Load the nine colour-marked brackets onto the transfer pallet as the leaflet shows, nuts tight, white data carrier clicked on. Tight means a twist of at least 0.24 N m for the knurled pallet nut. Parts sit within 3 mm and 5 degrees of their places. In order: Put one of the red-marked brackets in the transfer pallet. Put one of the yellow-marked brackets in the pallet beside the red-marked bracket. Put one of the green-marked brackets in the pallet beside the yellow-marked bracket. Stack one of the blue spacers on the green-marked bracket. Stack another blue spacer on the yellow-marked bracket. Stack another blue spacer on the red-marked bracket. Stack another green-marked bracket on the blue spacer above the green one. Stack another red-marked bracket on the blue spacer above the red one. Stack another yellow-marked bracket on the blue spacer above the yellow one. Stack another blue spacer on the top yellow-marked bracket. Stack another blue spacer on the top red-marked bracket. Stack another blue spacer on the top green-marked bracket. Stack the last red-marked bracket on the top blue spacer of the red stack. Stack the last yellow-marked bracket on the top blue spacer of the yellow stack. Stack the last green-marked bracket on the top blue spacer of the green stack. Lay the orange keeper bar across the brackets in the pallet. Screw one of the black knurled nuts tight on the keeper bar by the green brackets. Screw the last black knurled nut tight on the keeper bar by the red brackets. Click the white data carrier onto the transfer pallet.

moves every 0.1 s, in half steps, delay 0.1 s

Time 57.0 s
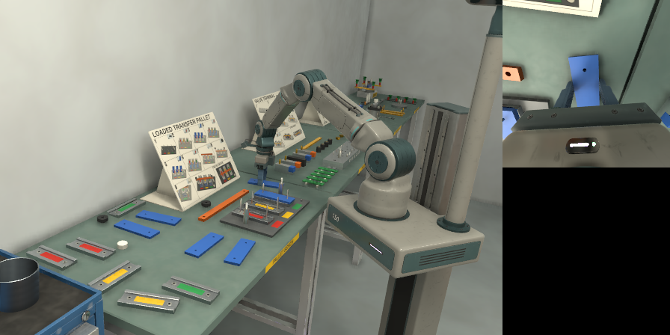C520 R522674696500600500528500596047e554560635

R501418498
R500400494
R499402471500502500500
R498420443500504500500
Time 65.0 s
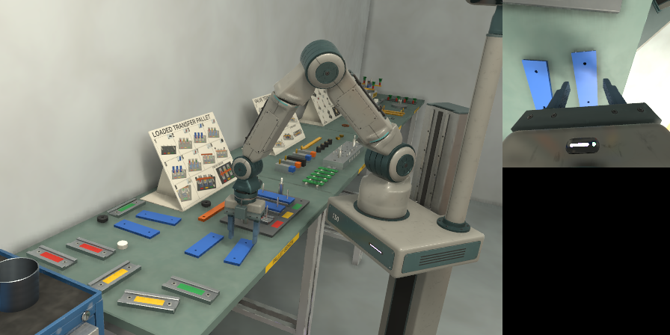C520 R505667555500600500595500468064e546532537

R497534501
R500524500
R501512498500500500460
R500504500500500500460
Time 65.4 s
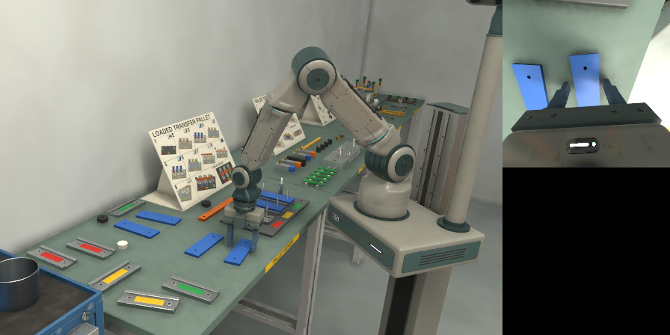C520 R504674556500600500595500468064e541537539

R500500500500500500460
R500500500502500501490
R500498500502500501490
R500480500500500500490
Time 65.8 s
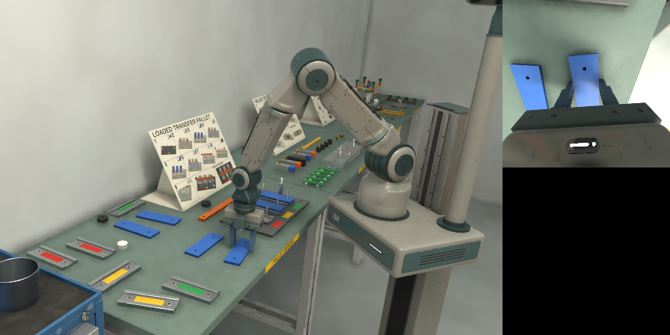C520 R504674555500600501595500468047e541537538

R499458502
R500428504500498500500
R501412513500494500500
R503414534500474500500
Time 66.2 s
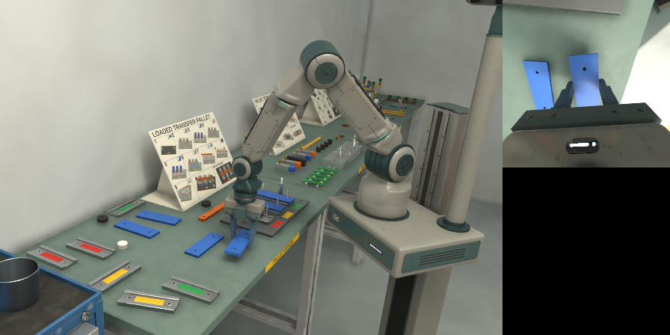C520 R504664556500600500595500469047e546532537

R505430556500454500500
R505448571500442500500
R505462576500438500500
R505472580501436498500
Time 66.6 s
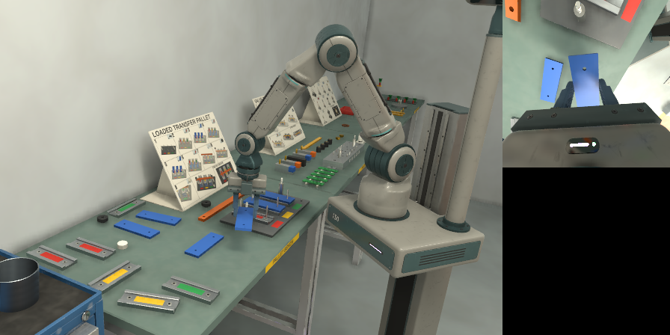C520 R505650567499600500600501500047e555522545

R506478583501436498500
R506482585500436500500
R504484584500436500500
R504486584500436500500
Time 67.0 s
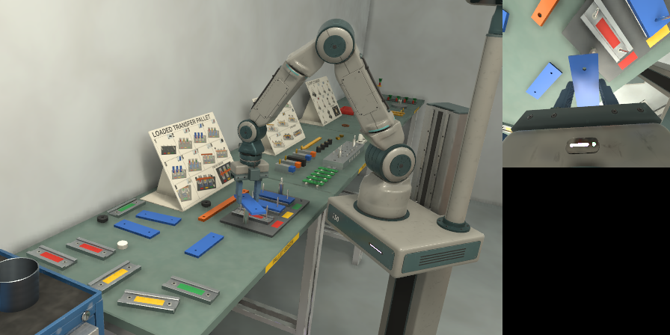C520 R507646584500600500590500544047e556519558

R505490582500436500500
R506498583500436500500
R506508578500442500500
R505528565500456500500
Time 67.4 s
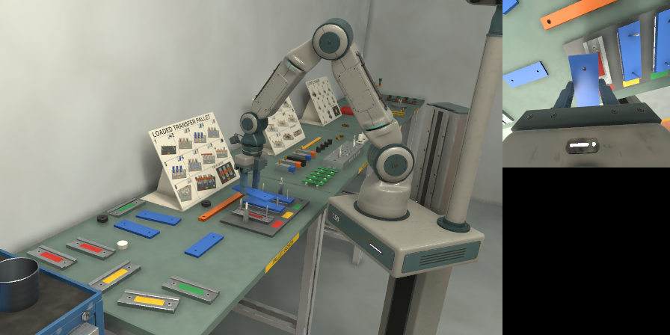C520 R508645603500600500558500581047e556519573

R504544547500472500500
R502548527500486500500
R500538511
R499522502
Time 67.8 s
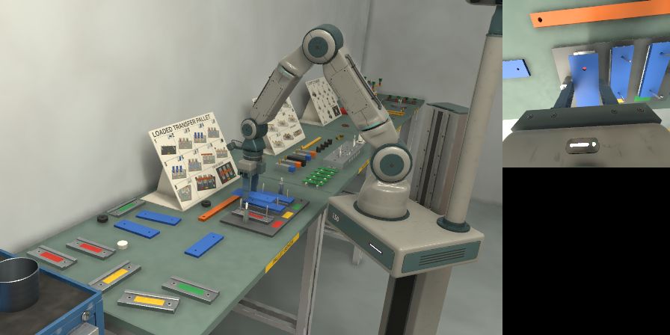C520 R508654610500600500547500588047e551523580

hold
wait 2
R501500498
R501504498502498501500
R501508498
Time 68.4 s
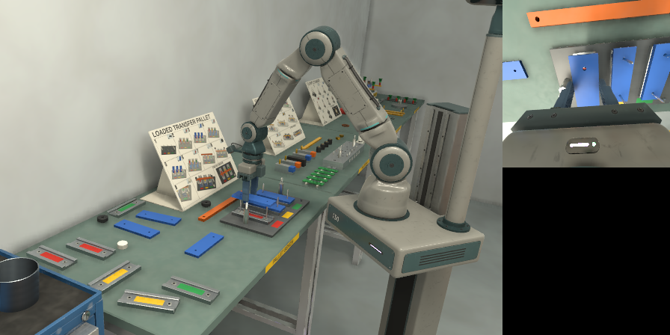C520 R509655610500600500547500588047e550524581

R501510498
R500512500
R500512500
R500512500
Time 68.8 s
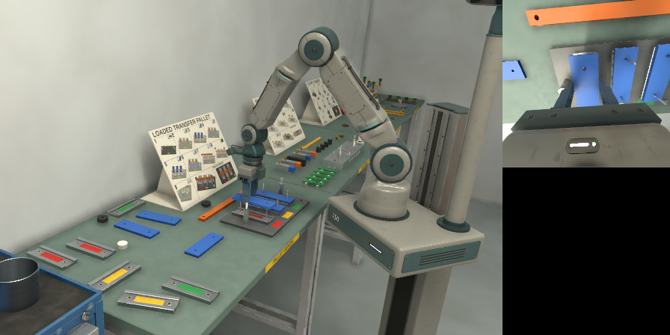C520 R509657609499600501546500589047e549525581

R500510500
R500512500
R500512500
R500512500
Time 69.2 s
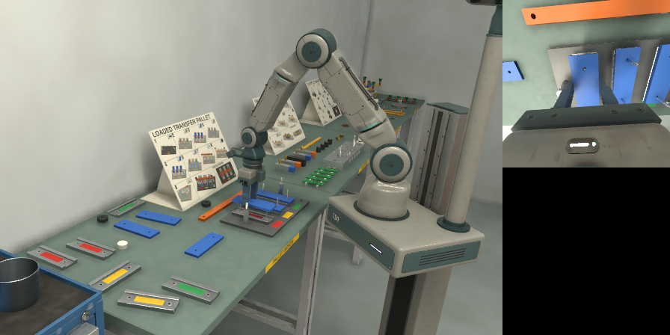C520 R509659610499600501546500589047e548526582

R500512500
R500512500
R500512500
R500512500
